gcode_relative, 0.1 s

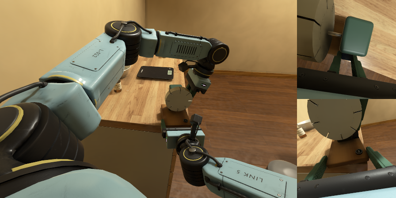R 397 327 15, 56 79 -26, 82 -58 1, 100. L 482 374 58, -26 19 -95, 57 82 1, 25. Camera 73 71 399, 49 66 -57, 81 -59 0

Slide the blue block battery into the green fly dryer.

T1 G91 G1 X0.0 Y0.0 Z0.0 A0.0 B0.0 C0.0 S89.8
T2 G91 G1 X0.0 Y0.0 Z-3.9 A0.0 B0.0 C0.0 S0.4
